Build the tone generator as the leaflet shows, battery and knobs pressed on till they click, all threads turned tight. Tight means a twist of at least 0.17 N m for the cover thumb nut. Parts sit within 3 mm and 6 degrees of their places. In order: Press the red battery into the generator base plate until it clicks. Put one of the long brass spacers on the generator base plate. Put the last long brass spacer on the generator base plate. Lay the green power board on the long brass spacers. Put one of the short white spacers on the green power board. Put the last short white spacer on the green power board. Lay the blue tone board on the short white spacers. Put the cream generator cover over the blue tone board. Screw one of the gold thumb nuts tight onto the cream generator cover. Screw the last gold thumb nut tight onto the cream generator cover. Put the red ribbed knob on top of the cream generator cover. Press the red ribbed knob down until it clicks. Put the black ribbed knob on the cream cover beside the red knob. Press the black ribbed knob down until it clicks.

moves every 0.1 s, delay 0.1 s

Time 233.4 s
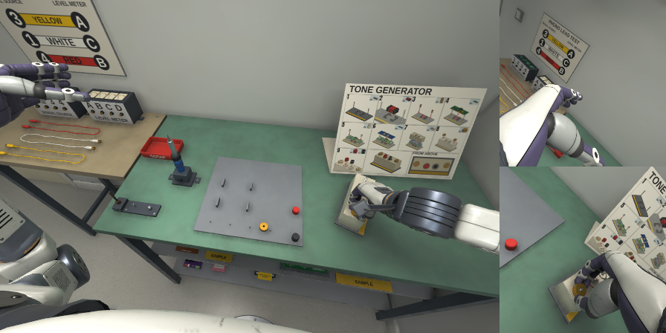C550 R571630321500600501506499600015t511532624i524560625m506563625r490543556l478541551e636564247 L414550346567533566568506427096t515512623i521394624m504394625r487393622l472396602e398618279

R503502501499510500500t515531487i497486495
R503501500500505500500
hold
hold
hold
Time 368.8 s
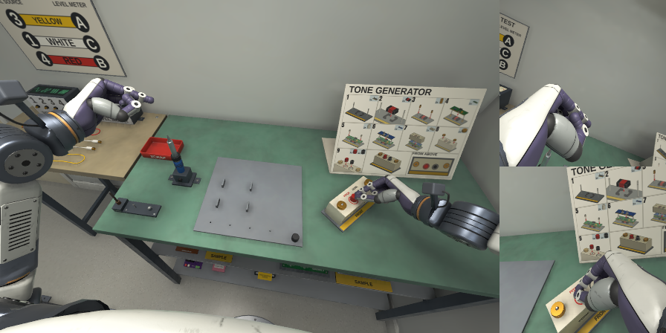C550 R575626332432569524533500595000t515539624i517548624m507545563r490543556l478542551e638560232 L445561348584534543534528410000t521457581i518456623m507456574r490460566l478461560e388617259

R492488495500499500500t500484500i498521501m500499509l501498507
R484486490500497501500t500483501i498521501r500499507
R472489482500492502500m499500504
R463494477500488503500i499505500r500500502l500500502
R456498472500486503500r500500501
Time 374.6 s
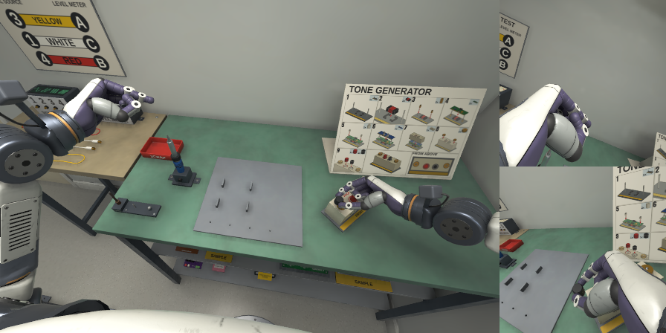C550 R559619325424565506508500600006t516532624i516561625m506545562r490542556l478542550e638553239 L445561348584534543534528410000t521457581i518456623m507456574r490460566l478461560e388617259

R517493508500501500500
R517493508500501500500
R518493510500502500500
R528494516500503500500
R538495521500505500500
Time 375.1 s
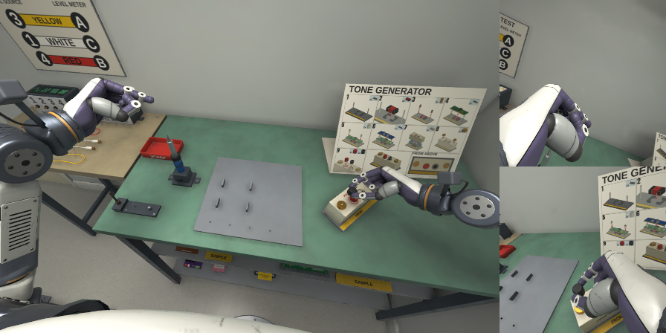C550 R568616330424564508511501599006t516532624i516561625m506545562r490542556l478542550e638555234 L445561348584534543534528410000t521457581i518456623m507456574r490460566l478461560e388617259

R538505520
R530517516500502500500
R516523510
R506520505
R501512501
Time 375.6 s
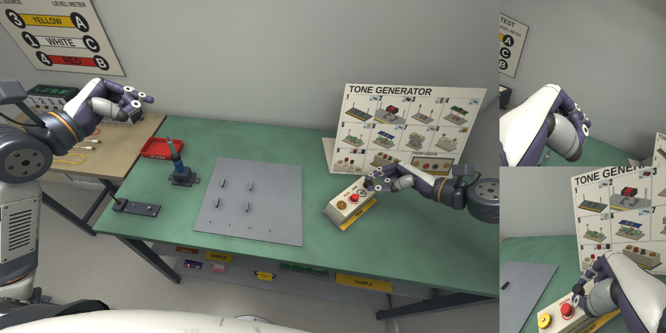C550 R583622338424564511515501599006t516532624i516561625m506545562r490542556l478542550e638559236 L445561348584534543534528410000t521457581i518456623m507456574r490460566l478461560e387617259

hold
R500501500500501500500
R500501500
R500500500
R500501500499500499500
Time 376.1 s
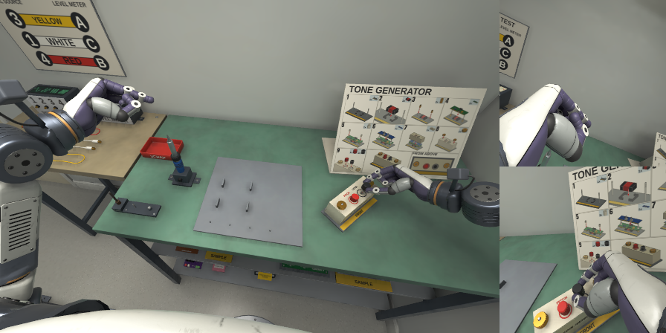C550 R583624338424564512516501599006t516532624i516561625m506545562r490542556l478542550e638560237 L445561348584534543534528410000t521457581i518456623m507456574r490460566l478461560e388617259

R500503500497500497500
R500504501497500496500
R500505501
R499506500
R500507500
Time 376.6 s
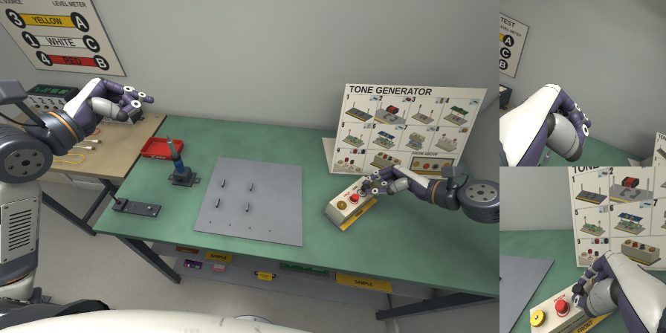C550 R583626338427568510516503599006t516532624i516561625m506545562r490542556l478542550e638559238 L445561348584534543534528410000t521457581i518456623m507456574r490460566l478461560e388617259

R500506500
hold
hold
hold
R500503500
R500505500
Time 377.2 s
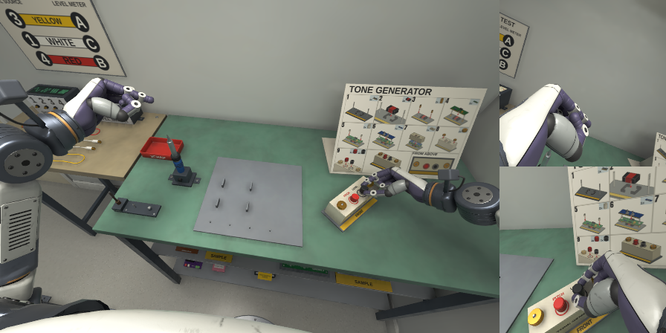C550 R583628338427568510516503599006t516532624i516561625m506545562r490542556l478542550e637560239 L445561348584534543534528410000t521457581i518456623m507456574r490460566l478461560e388617259

R500505500
R500504500
hold
hold
Rt501509498i500493498r500501500
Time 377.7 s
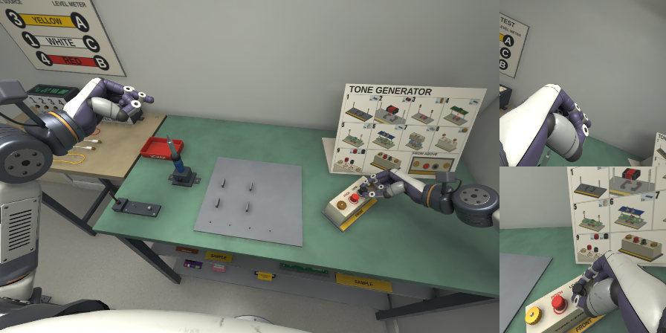C550 R583630338427568510516503599006t516532624i516561625m506545562r490542556l478542550e637561239 L445561348584534543534528410000t521457581i518456623m507456574r490460566l478461560e388617259

Rt500503499i500498499
R500501500t500499500i500501500r500499500
Rt500497500i500503500r500499500
Rt500495500i500505500
Rt500494500i500506500m500499505r500499504l500498503
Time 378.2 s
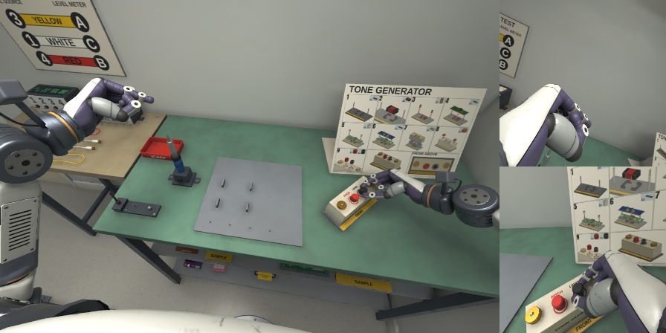C550 R583630338427568510516503599009t516530624i516563625m506545562r490542556l478542550e637561239 L445561348584534543534528410000t521457581i518456623m507456574r490460566l478461560e388617259

R500500500t499496500m500499506l500499503
Ri499502500m500500506r500499507l501498506
Rm500500506l501499503
R500498500m500499505r499500504
R500495500l500500502
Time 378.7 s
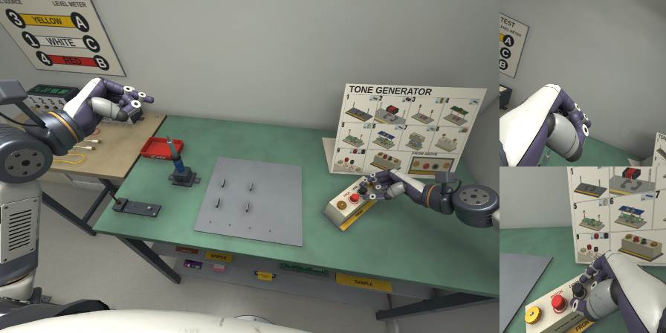C550 R583630338427568510516503599017t515525624i515569625m506544570r491540563l479539556e637561239 L445561348584534543534528410000t521457581i518456623m507456574r490460566l478461560e388617259

R500493500m500500502r500500502
R500492500
R500491500l500500502e501492499
R500491501m500500501
R500494501
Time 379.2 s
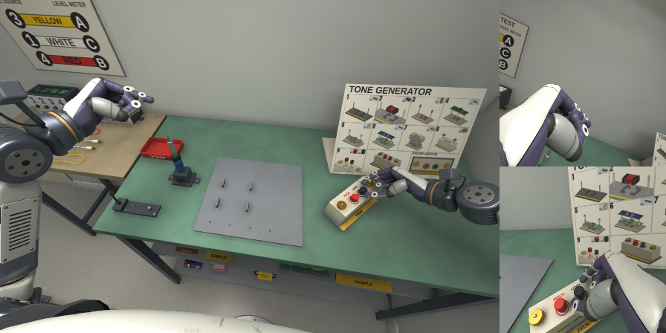C550 R583627338427568510516503599017t515524624i515569625m506543573r490540566l478539558e637559239 L445561348584534543534528410000t521457581i518456623m507456574r490460566l478461560e388617259

hold
hold
hold
Rt500505500i500495500
hold
Ri500495500
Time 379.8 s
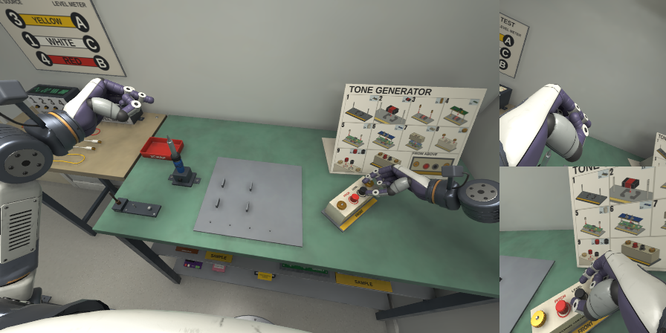C550 R583625338427568510516503599013t515527624i515567625m507543574r490540566l478539559e638558239 L445561348584534543534528410000t521457581i518456623m507456574r490460566l478461560e388617259

Rt500504500i501495500
Ri501495500
Rt500504500i501495500
Rt500504500i500495500
Rt500504500i500495500
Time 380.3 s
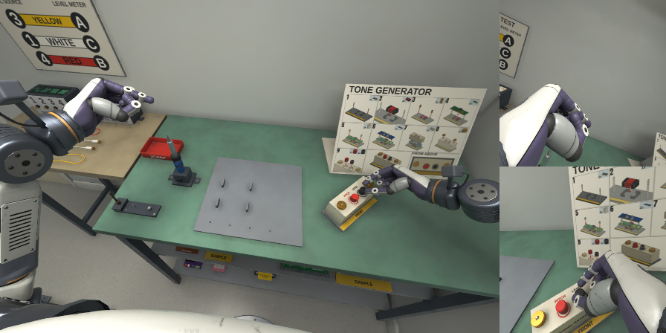C550 R583625338427568510516503599003t515533624i516559626m506543574r490540566l478539559e638558239 L445561348584534543534528410000t521457581i518456623m507456574r490460566l478461560e388617259

Rt499504500i500495500
Rt500504500i501495500
Rt500504500i501495500
Rt500504500
R500501501t500504500
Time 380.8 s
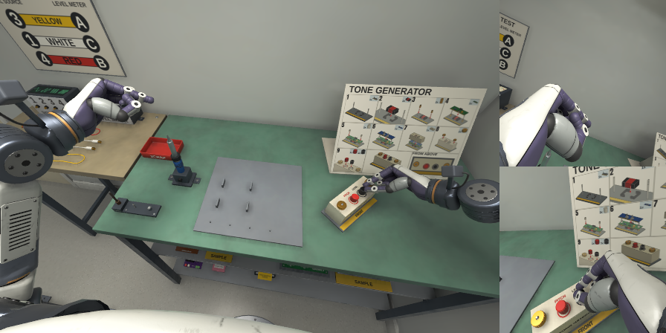C550 R583625338427568510516503599000t515539624i517552626m506543574r490540566l478539559e638558239 L445561348584534543534528410000t521457581i518456623m507456574r490460566l478461560e388617259

R500502501t500502499i500497499
R500504501t500506498i500495498m500500498r500500498l501500499
R501505500t500505498m500500497r500500497l501500498
R501506500t500506498i501495498m500500497l501500497
R500508500t500510497i501493497m500500497r500501498
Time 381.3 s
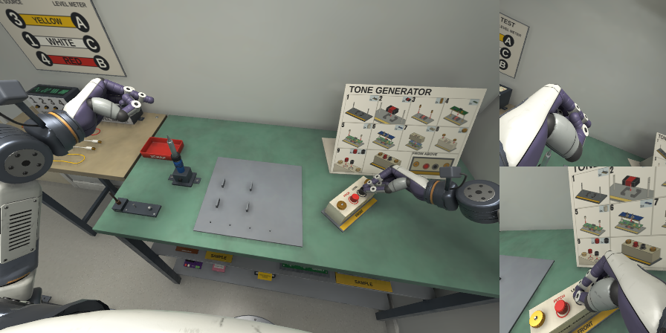C550 R583626339427568510516503599000t515537625i517548624m506543572r490540564l479539558e638559239 L445561348584534543534528410000t521457581i518456623m507456574r490460566l478461560e388617259

R500511500t501513496i502492497r500501498l500501498
R500514499t501515496i502492497m500500498r500501498
R500517499t500516495i501491496m500501498r499500498l500501498
R499519499t499517494i500490495m500501498
R499520499t499519493i501489495m500500498r500500498
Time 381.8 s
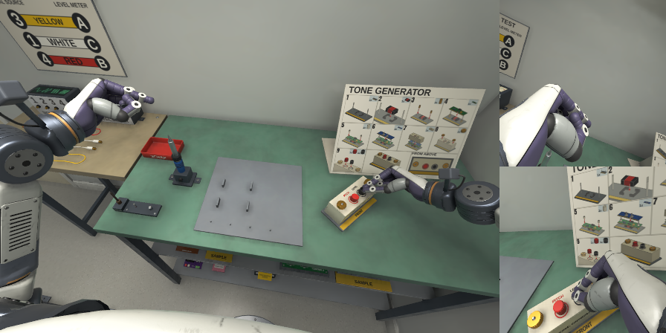C549 R584627340427567511516502599000t517536626i519545623m506544568r490541561l479541555e638560241 L445561348584534543534528410000t521457581i518456623m507456574r490460566l478461560e388617260

Rt498520493i500489495m500500498r500501498l500500499
R496512500t495521493l500500499
R499509499t500522492i501486493m500500498l500500499
R500504498t501524491i503486493r500501499l500500499
R500500498t501525490i503485492r500501498l500501499
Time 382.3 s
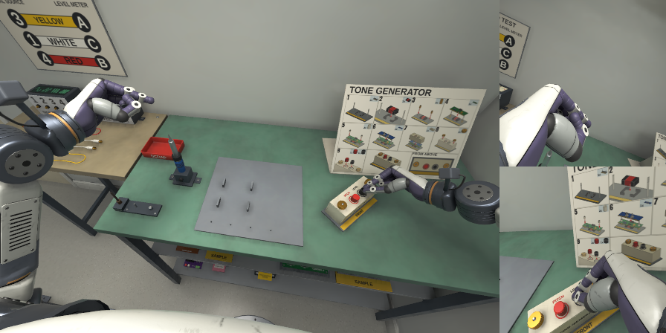C550 R584627339427567511516502599000t516535626i518545623m507544565r490542559l478541553e638560240 L445561348584534543534528410000t521457581i518456623m507456574r490460566l478461560e388617260

R499497499t501526490i503484492m500501499l500501499
Ri503483491m500501498l500501499
Rt502525490r500500499
R501500500l501500499
hold
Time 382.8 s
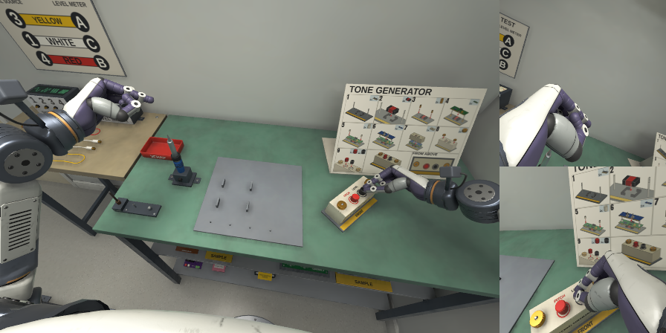C550 R583626339427568510516503599000t515538625i518546624m507545563r490543557l478542552e638559239 L445561348584534543534528410000t521457581i518456623m507456574r490460566l478461560e388617259

hold
hold
hold
R500496500t503522491i503483491r500501499
R500491500t502514494i502491496m500500502r500500501l500500501
R500486500t501498498i499509501m500499507r500498504l501499504
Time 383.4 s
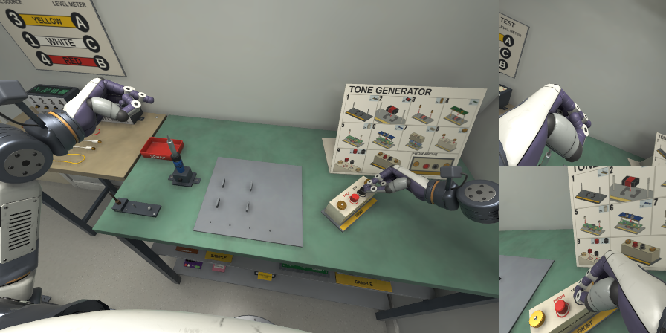C550 R583626338427568510516503599000t514538625i518547624m507545563r490543556l478542551e638559239 L445561348584534543534528410000t521457581i518456623m507456574r490460566l478461560e388617259

R500483500t500485499i497522501m500499507r500499506l501498507
R502476500t499483500i495523501m500500506r500499504l500499504
R505470499t499487501m500500505
R509464499t500495501i499506500m500499504r500500502l500500502
R512462498i500501500m500500502l500500502
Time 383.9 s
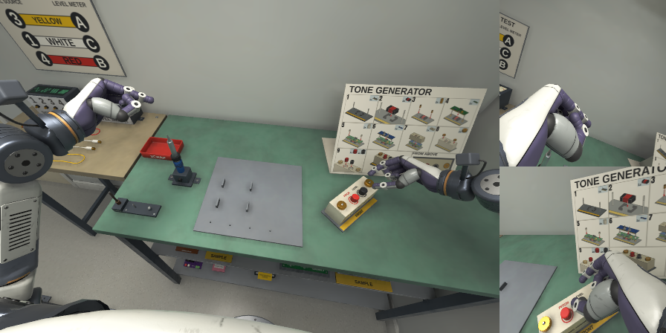C550 R585615338427568510516503599019t514523624i516570626m507544572r490541562l478540557e638555235 L445561348584534543534528410000t521457581i518456623m507456574r490460566l478461560e388617259

R515462498t501501500r500500502
R516464498i500499500r500500502l500499501
R514472499
R511479499r500499501
R506489499t500501500i499499500r500499501
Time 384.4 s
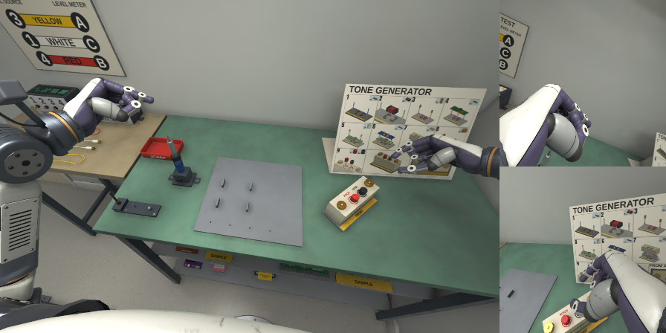C550 R592596337427568510516503599019t515523624i516571626m507544574r490541565l478539559e638553228 L445561348584534543534528410000t521457581i518456623m507456574r490460566l478461560e388617259

R502496500
hold
hold
hold
hold
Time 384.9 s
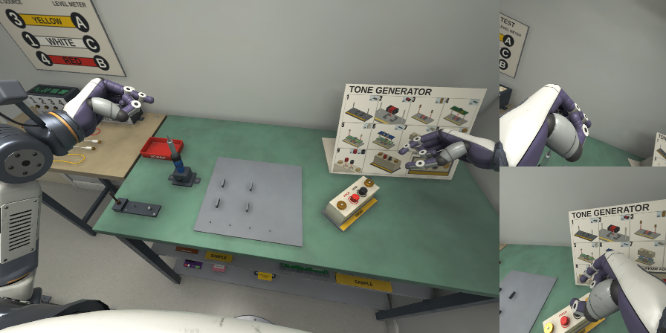C550 R593593337427568510516503599018t515524624i515570626m507544574r490540566l478539559e638552227 L445561348584534543534528410000t521457581i518456623m507456574r490460566l478461560e388617259

hold
hold
hold
hold
hold
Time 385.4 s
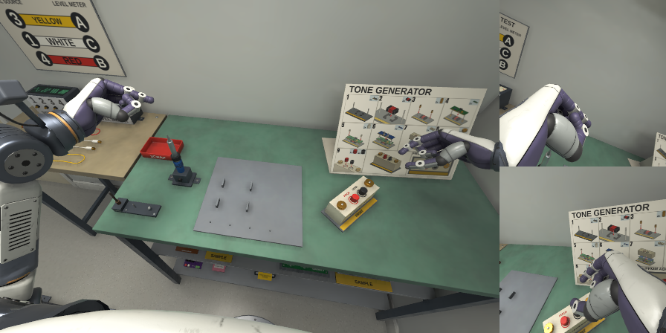C550 R593594337427568510516503599018t515524624i515570626m507544574r490540566l478539559e638552228 L445561348584534543534528410000t521457581i518456623m507456574r490460566l478461560e388617259

done
